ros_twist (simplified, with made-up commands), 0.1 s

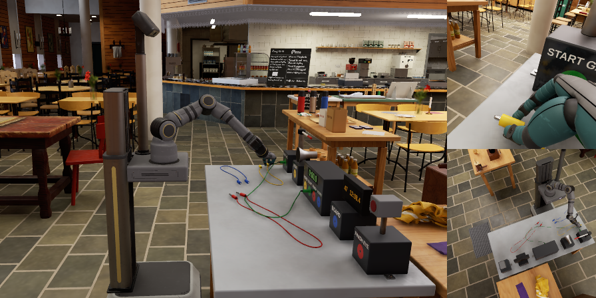R 610 159 22, -4 57 -82, 100 8 0, 2, tips 13 29 104, 13 51 105, 6 38 53. Base. Camera 203 -1855 588, 8 97 -23, 100 -8 2

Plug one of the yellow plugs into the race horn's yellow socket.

twist: {linear: {x: 0.007, y: -0.099, z: 0.115}, angular: {x: 0.01, y: 0.00, z: -0.62}}
gripper: {position: 0.000}
thumb: {thumb_x: 0.000, thumb_y: 0.000, thumb_z: 0.000}
index: {index_x: 0.000, index_y: 0.000, index_z: 0.000}
middle: {middle_x: 0.000, middle_y: 0.000, middle_z: 0.000}
cmd_vel: {linear: {x: 0.000, y: 0.000}, angular: {z: 0.00}}
